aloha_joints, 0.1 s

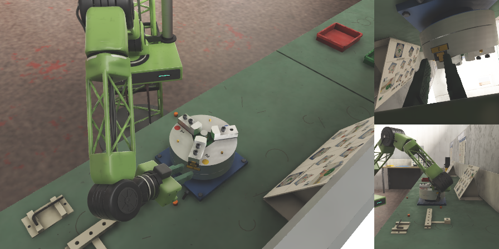R joints 5 49 80 47 100 39, 878 97 111, -48 77 -42, -85 -53 0, 24. Torso joints 567. Base. Camera 1393 -28 838, -68 16 -72, 20 98 2
[0.095, 0.856, 1.394, 0.819, 1.741, 0.676, 0.23, 0.567, 0.000, 0.000, 0.000]

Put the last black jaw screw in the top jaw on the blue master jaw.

[0.096, 0.900, 1.401, 0.785, 1.674, 0.630, 0.23, 0.568, 0.000, 0.000, 0.000]
